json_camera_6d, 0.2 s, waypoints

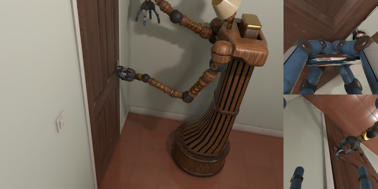R 55 -695 2326, -1 85 52, -28 50 -82, 195, tips 0 -110 179, 109 0 179, 0 109 179, -109 0 179. L -223 -208 2348, -92 -21 34, 3 -89 -46, 5, tips 0 15 176, 9 3 175, 1 -10 174, -7 2 174. Camera 2239, 5 -79 -61
{"right": {"position": [0.055, -0.695, 2.326], "rotation": [0.961, 0.152, -0.231, -0.276, 0.502, -0.819], "gripper": 0.195, "thumb": [0.000, -0.110, 0.179], "index": [0.109, 0.000, 0.179], "middle": [0.000, 0.109, 0.179], "ring": [-0.109, 0.000, 0.179]}, "left": {"position": [-0.223, -0.208, 2.348], "rotation": [-0.401, 0.414, -0.817, 0.030, -0.885, -0.464], "gripper": 0.005, "thumb": [0.000, 0.015, 0.176], "index": [0.009, 0.003, 0.175], "middle": [0.001, -0.010, 0.174], "ring": [-0.007, 0.002, 0.174]}}

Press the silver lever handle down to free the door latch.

{"right": {"position": [0.056, -0.694, 2.326], "rotation": [0.961, 0.152, -0.231, -0.276, 0.502, -0.820], "gripper": 0.195, "thumb": [0.000, -0.110, 0.179], "index": [0.109, 0.000, 0.179], "middle": [0.000, 0.109, 0.179], "ring": [-0.109, 0.000, 0.179]}, "left": {"position": [-0.220, -0.206, 2.366], "rotation": [-0.396, 0.473, -0.787, 0.028, -0.851, -0.525], "gripper": 0.000, "thumb": [0.000, 0.002, 0.168], "index": [-0.010, 0.000, 0.162], "middle": [0.000, 0.008, 0.162], "ring": [0.010, 0.000, 0.162]}}
